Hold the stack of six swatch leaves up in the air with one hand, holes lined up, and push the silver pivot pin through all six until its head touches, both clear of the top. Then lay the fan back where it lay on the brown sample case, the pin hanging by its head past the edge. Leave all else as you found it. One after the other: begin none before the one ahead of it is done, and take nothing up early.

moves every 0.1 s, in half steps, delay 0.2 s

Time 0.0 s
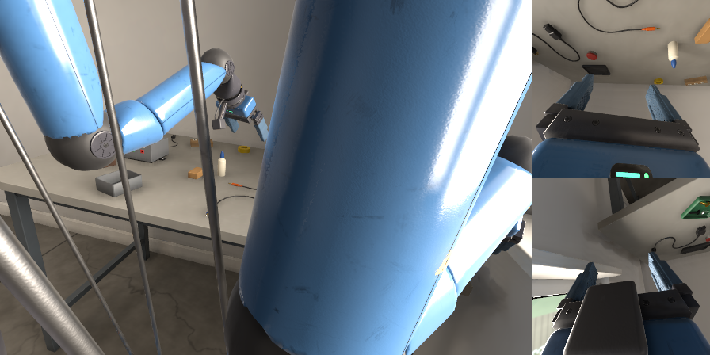C522 R595566361539573556417500556094e509536281 L493551454535574557416498554094e435535355

hold
E510503
E535509
E565517
E586522
E587522
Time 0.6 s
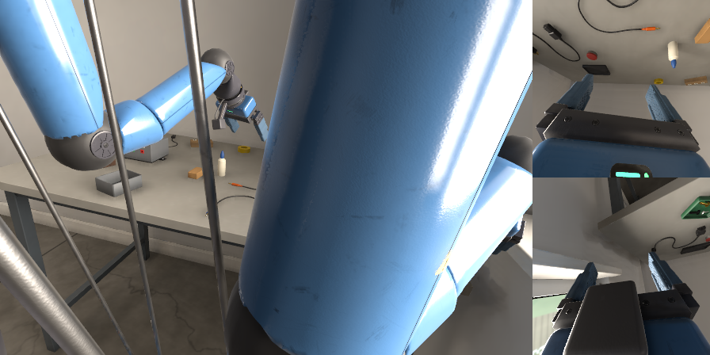C522 R595566361539573556417500556094e509536281 L493551454535574557416498554094e435535355

E567517
hold
hold
hold
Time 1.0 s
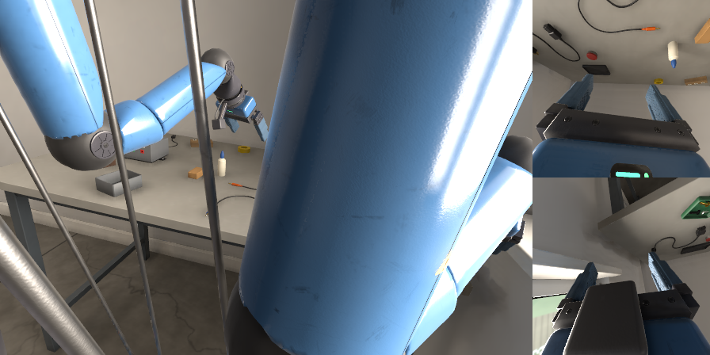C522 R595566361539573556417500556094e509536281 L493551454535574557416498554094e435535355

hold
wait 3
B500503500
B502514500
B504528499
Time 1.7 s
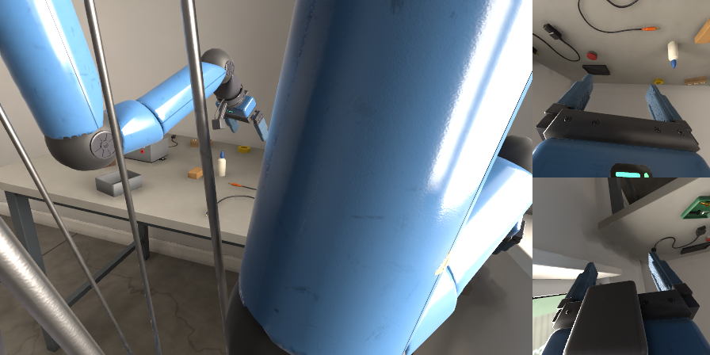C522 R595566361539573556417500556094e509536281 L493551454535574557416498554094e435535356

B505540499
B506548499
B507553499
B506553499
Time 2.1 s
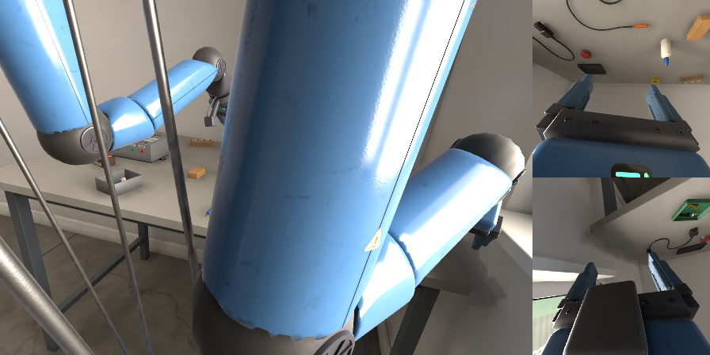C522 R584567368539573557417500556094e495536290 L483551461534574557416497554094e421535365

B505548499
B505539499
B504527500
B502513500
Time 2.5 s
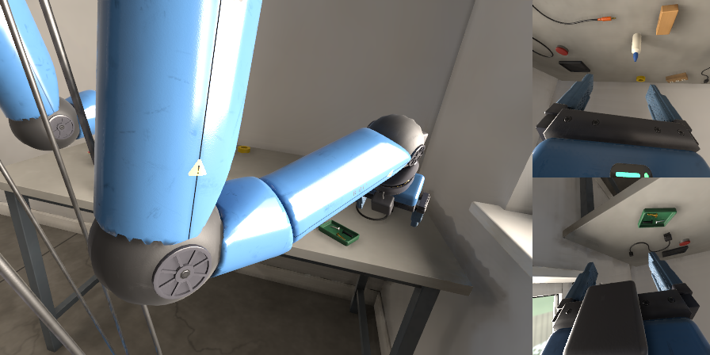C522 R564566381539573556418501557094e477536302 L463552474535574557416498555094e404535377

hold
hold
hold
hold
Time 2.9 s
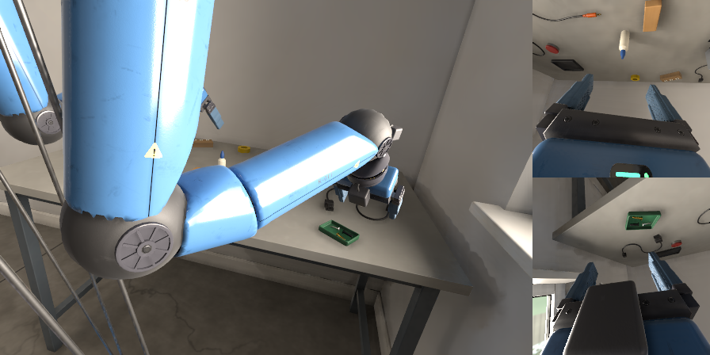C522 R561566384539573556418501557094e475536303 L459552477535574557416498555094e401535379

hold
hold
hold
hold
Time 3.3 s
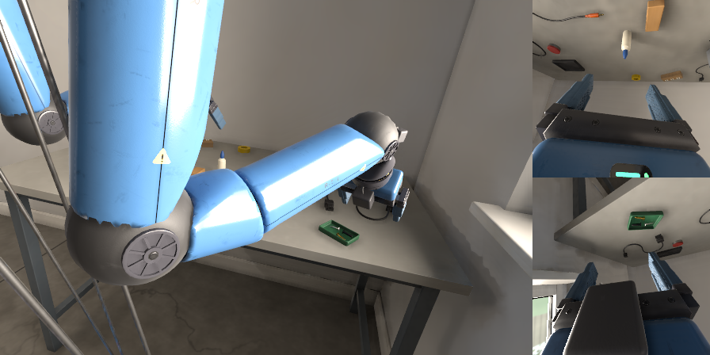C522 R561566384539573556418501557094e475536303 L460551477535574557416498555094e401535379

hold
R506498506497496497500 L481506512503504511500
R512496519493490492495 L453516531508510527496
R520494532490482486500 L427526547510514541500
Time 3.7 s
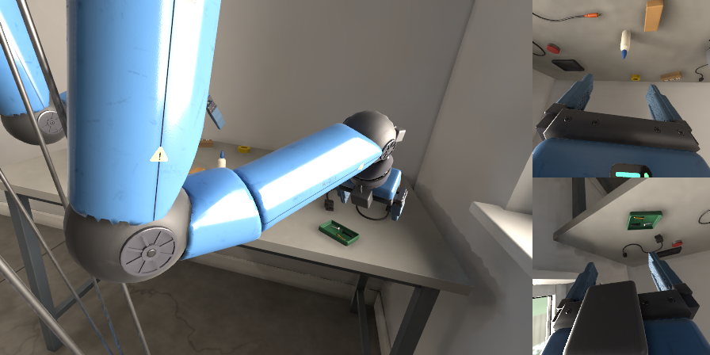C522 R561566384539573556417501556094e475536304 L459551477534575557417496555094e401535379

R525492541488478483490 L405532558510520553493
R530492551485474477500 L392534558508524560500
R534490557482470474485 L388534551505524563492
R533490561482468474500 L383534542498526563500
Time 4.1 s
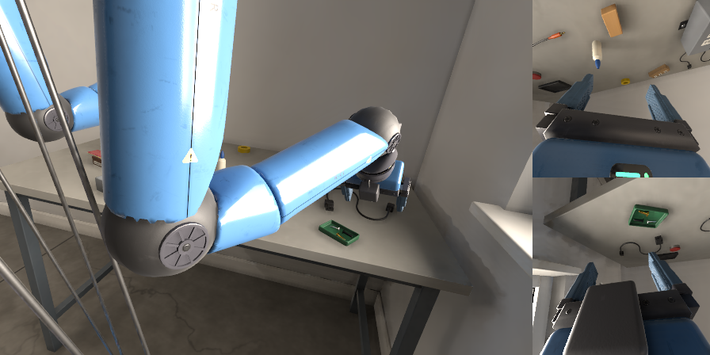C522 R566565391540573556411515544092e484537310 L442558488516579559431466564087e401534384

R529490562482468476495 L379532535494528562500
R527488563482468476500 L377534529488528564500
R526488565482468474495 L377532523484528563495
R524488566484470474500 L375532515479530561500
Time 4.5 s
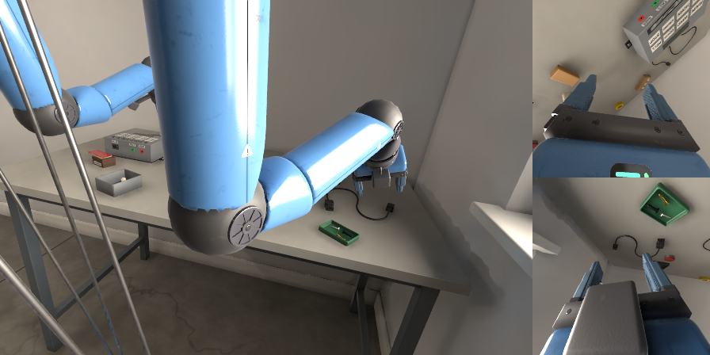C522 R573563405540573555409537517074e494537320 L416565497489582557469443576084e399533389

R520488567484470474495 L375532509474532560497
R518490566482470476500 L375530502469532557500
R515490562485472477497 L375532496464532555497
R511490555487476479500 L382536490461532552500
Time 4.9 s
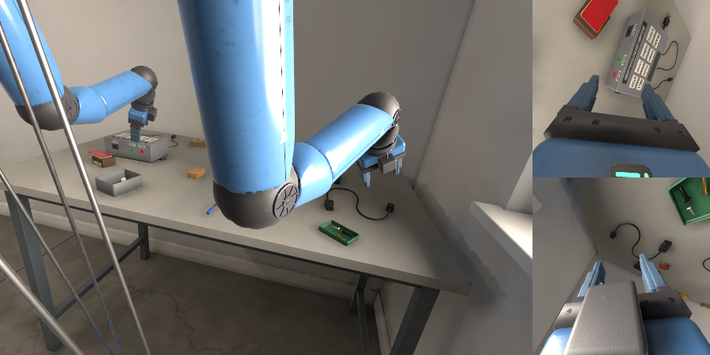C522 R578561420542572555417555490064e503534331 L388573500464580548514454588076e396531393

R508492546488480483500 L393538486462528547500
R506494532492484488500 L421534487471522534500
R504496520496490493500 L448524489479514521500
R501498510 L475510493491506511500
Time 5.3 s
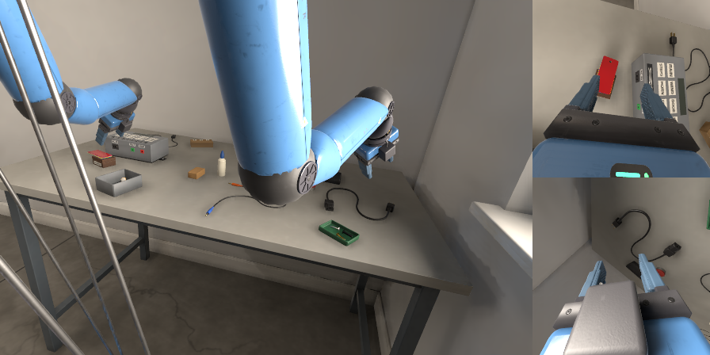C522 R581559432543572555430565470061e507532338 L363581497445576535545491589073e392530397

R501496502499500498500 L493502498497502503500
hold
hold
R500500500
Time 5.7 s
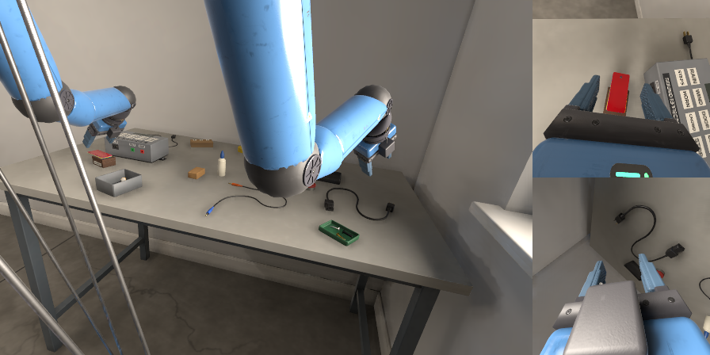C522 R581559434543571555432566467061e507531339 L359583496442574533549500587073e391530398

hold
L498502501500500500490
L493514504
L485526507500500500482
L482530510
L483530512502500499496
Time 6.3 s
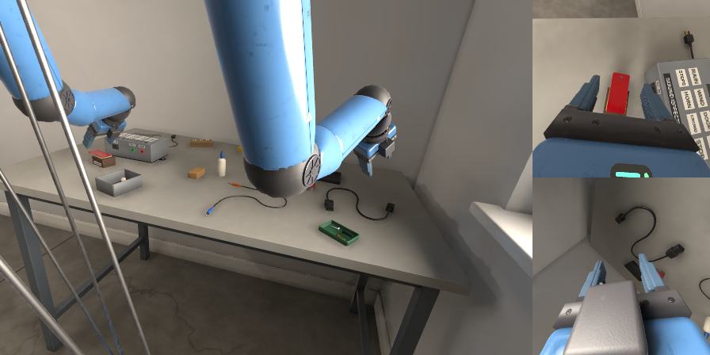C522 R581559433543571555432566468061e507531339 L357587497442575533549500587055e391529399

L484528509
L489524505500500500497
L491520505
L491516505
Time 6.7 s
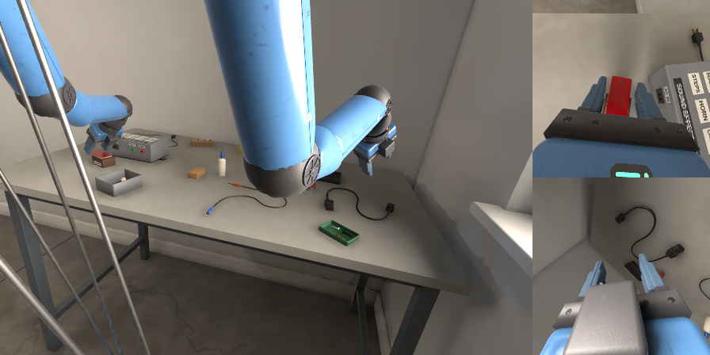C522 R581559434543571555432566467061e507531339 L354592499442574533549500587048e390527403

L494510502
hold
hold
L500500500500500500494
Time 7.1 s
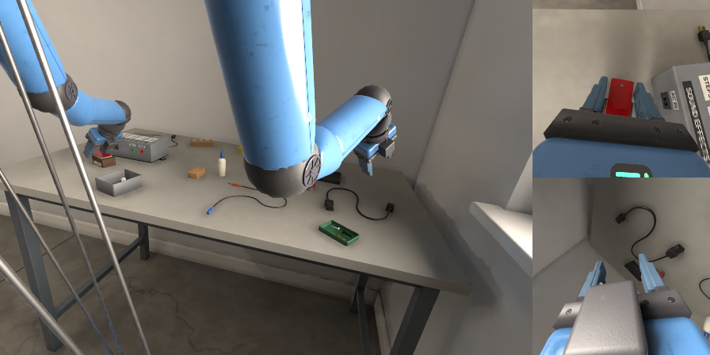C522 R581559434543571555432566467061e507531339 L352595500442574533549500587048e389526405

hold
hold
hold
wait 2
L500500500500500500496
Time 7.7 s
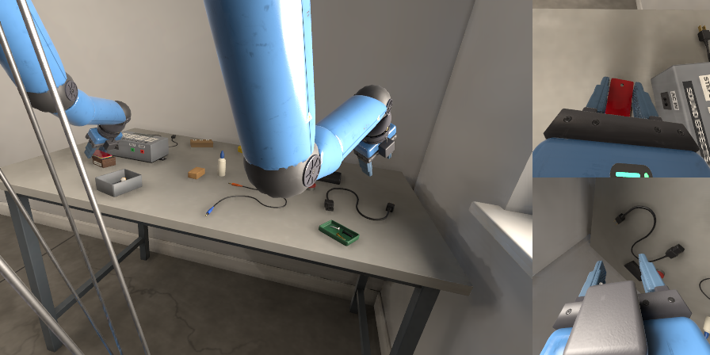C522 R581559434543571555432566467061e507531339 L352595500442574533549500587042e389526405

hold
hold
L499498498500500500490
L499498498500500500490
